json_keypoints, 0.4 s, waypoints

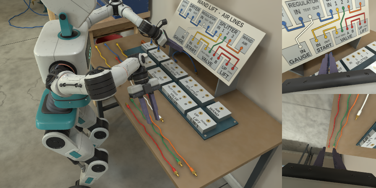R 422 -320 968, 24 -52 -82, 91 42 0, 30. L 642 200 986, 81 4 -59, 5 -100 0, 5. Base. Camera 306 -1065 1783, 6 74 -67, 100 -8 0
{"right": {"points": [392.6, -258.6, 1066.5, 399.1, -331.0, 967.8, 444.4, -309.9, 968.0]}, "left": {"points": [545.5, 195.1, 1057.1, 642.9, 187.7, 986.2, 641.5, 212.9, 986.2]}, "base": [0.0, 0.0, 0.000]}

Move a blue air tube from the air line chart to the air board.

{"right": {"points": [392.4, -259.0, 1066.4, 399.0, -331.4, 967.6, 444.3, -310.3, 967.8]}, "left": {"points": [522.1, 192.7, 1146.5, 599.6, 173.7, 1056.2, 601.9, 193.5, 1056.2]}, "base": [0.0, 0.1, 0.000]}
